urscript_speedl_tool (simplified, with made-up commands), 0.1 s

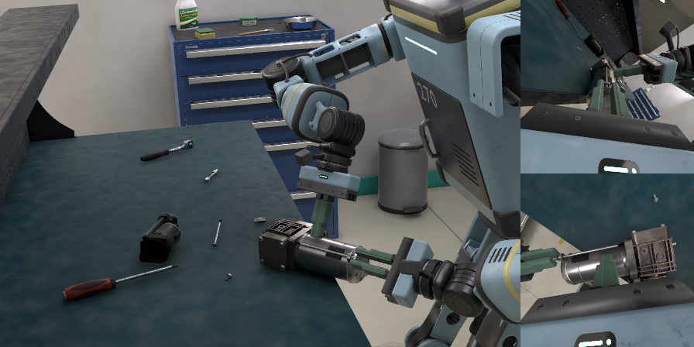R 79 612 1330, -27 90 -34, -81 -2 58, 0. L 151 630 1242, -80 -2 60, 46 -65 60, 14. Base. Camera 697, -2 34 94, 100 5 0

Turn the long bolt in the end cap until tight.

right: speedl(in_tool([0.000, 0.000, 0.000, 0.00, 0.00, 0.00]), a=5)
right: rq_move(255)
left: speedl(in_tool([0.004, -0.008, 0.010, 0.07, 0.05, -1.82]), a=5)
left: rq_move(205)
set_base([0.000, 0.000, 0.00])
